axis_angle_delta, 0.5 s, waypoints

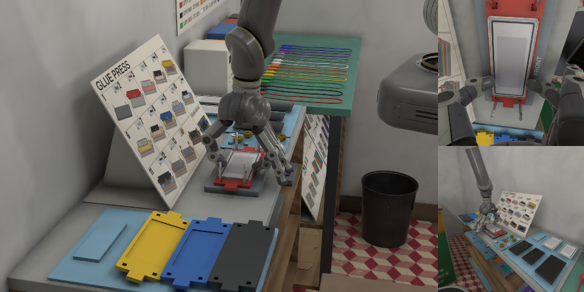R 457 144 35, 7 3 -100, -94 -32 -7, 56, tips 0 -41 165, 30 107 171, 0 38 163, -30 100 174. Base. Camera -162 1225 616, 49 -78 -39, -85 -52 -1

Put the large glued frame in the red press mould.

position: 0.0 0.0 -0.2; rotation: 0.04 0.63 0.78 0.4; gripper: 5.2; thumb: 0.0 0.1 0.0; index: 0.0 0.1 0.0; middle: 0.0 -0.1 0.0; ring: 0.0 0.0 0.0
base: 0.0 0.0 0.0
